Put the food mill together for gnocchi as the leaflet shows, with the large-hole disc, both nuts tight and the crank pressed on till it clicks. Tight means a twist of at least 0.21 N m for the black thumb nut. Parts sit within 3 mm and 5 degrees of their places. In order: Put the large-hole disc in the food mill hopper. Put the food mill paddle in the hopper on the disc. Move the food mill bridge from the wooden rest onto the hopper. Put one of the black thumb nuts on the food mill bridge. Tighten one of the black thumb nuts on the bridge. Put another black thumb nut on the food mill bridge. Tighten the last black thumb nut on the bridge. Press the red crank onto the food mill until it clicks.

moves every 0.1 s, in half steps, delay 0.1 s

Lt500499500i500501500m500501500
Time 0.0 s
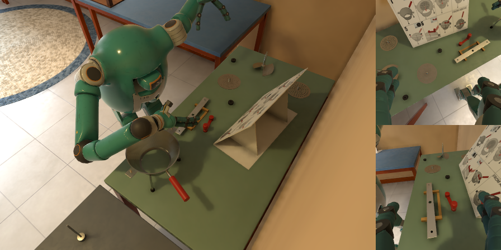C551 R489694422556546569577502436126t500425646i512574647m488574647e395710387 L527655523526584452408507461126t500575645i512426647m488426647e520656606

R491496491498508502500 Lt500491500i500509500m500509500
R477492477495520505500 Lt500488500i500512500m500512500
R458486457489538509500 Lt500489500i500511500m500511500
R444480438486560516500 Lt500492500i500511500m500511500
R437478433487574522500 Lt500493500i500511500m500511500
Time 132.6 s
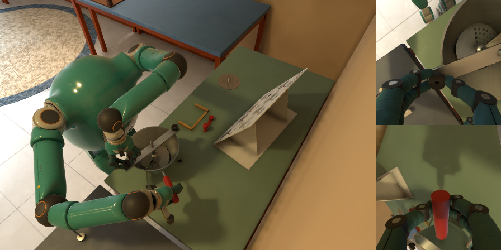C551 R484707340538579548427557463009t500489645i512511646m488518647e393689321 L441699367500600500595500532018t500518645i512484646m488482646e485640427

Lt500486495i500509497m500513495
L500502500t500485494i500510496m500514495
Lt500483493i500512496m500516494
L500502500500508500500m500515494
L502502500500544500500t500485494i500510496m500514495
L502502500498582500500t500487495i500509497m500513496
L502502500498602500500i500508497m500512496
L502502500498606500500t500488496m500511496
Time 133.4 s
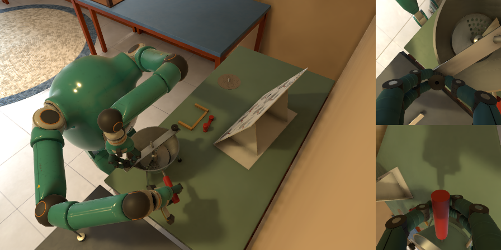C551 R484707340538579548427557463009t500489645i512511646m488518647e393689321 L441699367500600500600500502018t500518645i512484646m488482646e486642427

L502502500500606500500t500489496i500507498
L502502500500606498500
L500502498498606498500
L500504498498608500500t500490497m500510497
L502504500500608500500i500507498
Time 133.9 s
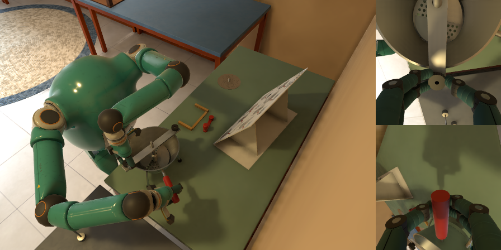C551 R484707340538579548427557463009t500489645i512511646m488518647e393689321 L441699366500600500558500419018t500518645i512484646m488482646e487648425

L502502500500606500500i500506498
L500502500498606500500
L500504500498606500500
L500504500498606498500
L500504500500608498500
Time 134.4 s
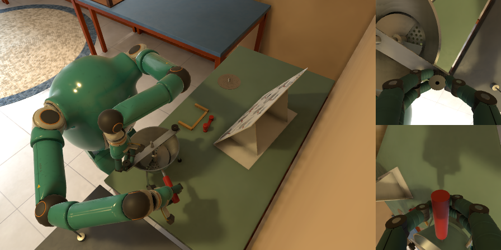C551 R484707340538579548427557463009t500489645i512511646m488518647e393689321 L440699366500600500466500406018t500518646i512484646m488482646e488653423

L500504502500608500500
L500504502500606500500
L500504502498606500500e500498500
L500504502498608500500e500486504
L502502504498606498500
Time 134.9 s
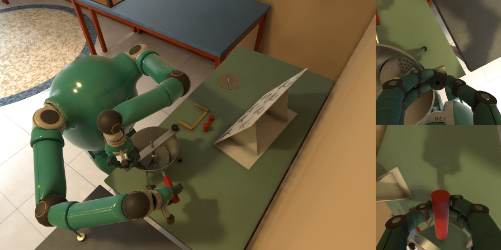C551 R484707340538579548427557463009t500489645i512511646m488518647e393689321 L440699366500600500406500466018t500519646i512484646m488483646e488655422

L502504504500606498500
Ri500497499 L502504504500608500500e502510498
L502504502500606500500e503492506
L502504504498606500500
L502504504498606500500
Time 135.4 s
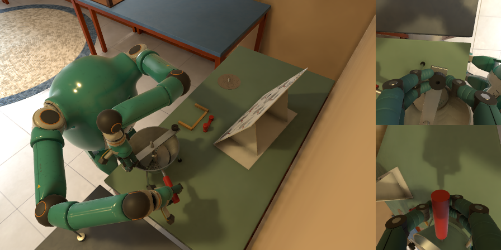C551 R484707340538579548427557463009t500489645i512511647m488518647e393689321 L439699366500600500425500567018t500519646i512484646m488483646e488654422

L504504503500606500500
L504504501500606498500t500491497i500504499m500506498e502502502
L504504503498608498500t500497499i500501499m500502499
L504502503498600500500t500501500i500499500m500499500
L504502501500562500500t500503500i500498500m500498500
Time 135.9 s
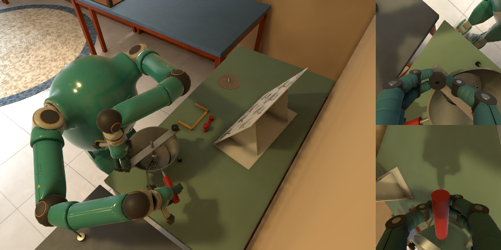C551 R484707340538579548427557463009t500489645i512511647m488518647e393688321 L440699367500600500513500599019t500519646i512483646m488482646e488655422

L504502500500520500500t500504500i500498500m500498500
L500498500500492500500t500504500i500497500m500496500
L500494500500474500500t500507500i500493500m500494500
L498496500502440500500t500505500i500493500
L498498498502408500500
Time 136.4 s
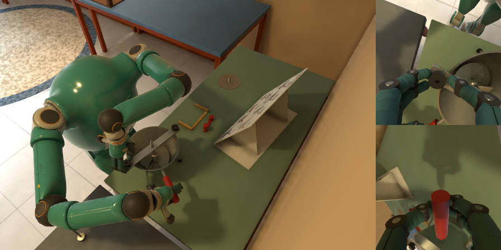C551 R484707341538579548427557463009t500489645i512511647m488518647e393688321 L440699367500600500530500595030t500524646i512478646m488477646e488656422

L498498498500392500500i500498500
L498498498500388500500e499478506
L498500498502388500500m500499500
L500500498502388500500
L500500498500388500500
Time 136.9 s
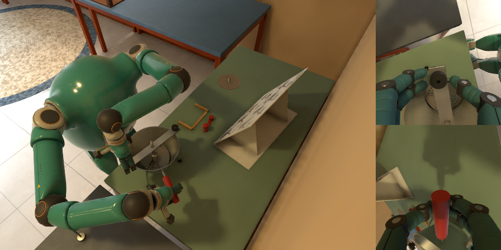C551 R484707340538579548427557463009t500489645i512511647m488518647e393689321 L440699366500600500449500586037t500528646i512474646m488474646e487652423

L500498500500388500500
L500498500502388500500
L500500500502388500500
L502500498502388500500
L502500500500388500500e495472509
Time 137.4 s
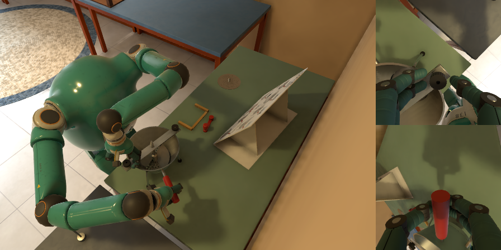C551 R484707340538579548427557463009t500489645i512511647m488518647e393688321 L440699366500600500400500500037t500528646i512474646m488473646e487647424

L502498500500388500500
L500498500500388500500
L502500500502388500500
L502500502502388500500
L500498502500388500500
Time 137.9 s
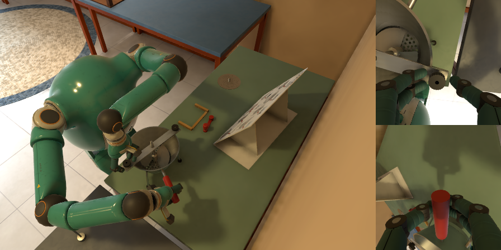C551 R484707340538579548427557463009t500489645i512511647m488518647e393688321 L441699366500600500449500414037t500528646i512474646m488473646e485641426

L500500502502388500500
L500500502502388500500
L500500502502388500500
L498498502500390500500e483468510
L498498502500388500500t500497499i500503500m500504500
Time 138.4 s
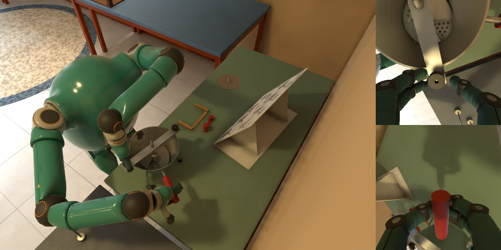C551 R484707340538579548427557463009t500489645i512511647m488518647e393688321 L441699366500600500556500417037t500528646i512474646m488473646e482635428

Rm500494498 L498500502500388500500t500496499i500501500m500501500
L498500502502390502500t500493498i500504499m500504499
L498500502502388502500t500499500i500500501m500501500
Rt500503498 L496500500502394500500t500497500i500503500m500503500
L496502500502422500500t500500501i500502501
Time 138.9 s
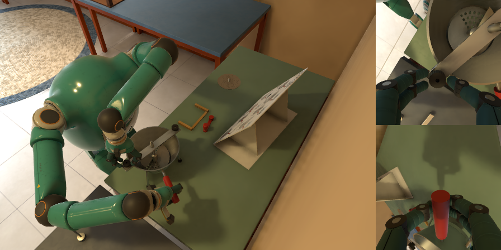C551 R484707340538579548427557463009t500489645i512511647m488518647e393688321 L441698366500600500600500506029t500522644i512476646m488477646e477627431

L498504500500456500500t500499500i500502500m500501500
Rt500503499 L500502500500478500500t500495499i500504499m500503499
L500500502500488500500t500491497i500506498m500506498
Lt500491497i500506498
L498498500500498500500t500490497i500506499m500506499
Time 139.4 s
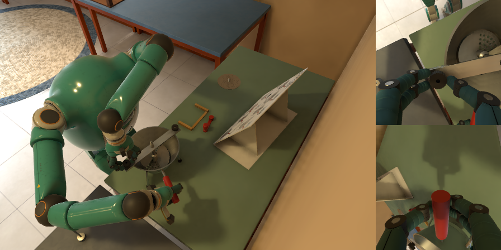C551 R484707340538579548427557463008t500489645i512511647m488518647e393688321 L441699366500600500589500546025t500521645i512479646m488479646e474624432

hold
hold
Lt500490497i500505499m500505499
Lm500506499
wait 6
L498498500498544500500
L500498500498586500500
